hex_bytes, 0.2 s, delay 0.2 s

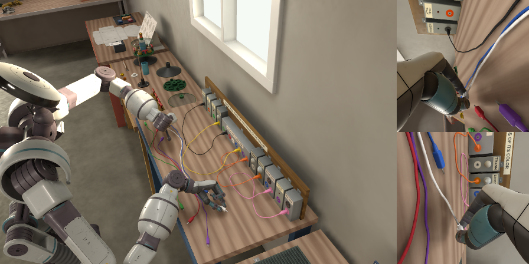R 27 1150 945, 58 63 -51, 68 -3 73, 0, tips 21 44 153, 24 72 155, 9 55 81. L -291 1146 1594, -56 63 54, -68 3 -73, 0, tips 21 -45 154, 24 -73 156, 9 -55 81. Base. Camera 1194, -4 61 79, 100 7 0

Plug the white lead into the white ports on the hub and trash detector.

7938A0775729801751FFF80080080080080080080080080089979D6C295C80D91BFFF800800800800800800800800800800800800
